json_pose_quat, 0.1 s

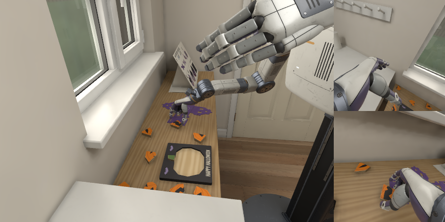R 467 -386 770, 33 22 -92, 59 -81 2, 46, tips 15 5 125, 16 88 125, 7 43 74, -10 41 66, -21 39 60. L 473 170 1268, 38 -66 -65, -89 -44 -8, 96, tips 15 12 123, 21 -106 124, 4 -106 125, -13 -107 122, -28 -104 102. Base. Camera 627 504 1355, -11 -85 -51, -99 15 -5
{"right": {"position": [0.467, -0.386, 0.770], "rotation": [0.054, -0.932, -0.304, -0.193], "gripper": 0.046, "thumb": [0.015, 0.005, 0.125], "index": [0.016, 0.088, 0.125], "middle": [0.007, 0.043, 0.074], "ring": [-0.010, 0.041, 0.066], "little": [-0.021, 0.039, 0.060]}, "left": {"position": [0.473, 0.170, 1.268], "rotation": [0.192, 0.762, -0.492, 0.374], "gripper": 0.096, "thumb": [0.015, 0.012, 0.123], "index": [0.021, -0.106, 0.124], "middle": [0.004, -0.106, 0.125], "ring": [-0.013, -0.107, 0.122], "little": [-0.028, -0.104, 0.102]}, "base": [0.000, 0.000, 0.000]}

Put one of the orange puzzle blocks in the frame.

{"right": {"position": [0.465, -0.391, 0.763], "rotation": [0.049, -0.934, -0.298, -0.191], "ring": [-0.010, 0.040, 0.065], "little": [-0.021, 0.039, 0.059]}, "left": {"position": [0.473, 0.171, 1.268]}}
